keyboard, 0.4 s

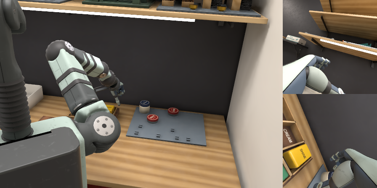R -82 586 1158, 31 95 11, 3 -13 99, 47, tips 13 -1 104, 12 80 105, 6 36 61, -8 33 54. L -645 309 860, 75 14 65, 56 41 -72, 81, tips 13 10 103, 18 -89 104, 3 -89 105, -11 -90 102. Base. Camera 1496, 2 43 90, 100 -4 0

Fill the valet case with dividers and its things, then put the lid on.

R> d112 f4 s19 k1 q4 j7 x1 L> d1 w1
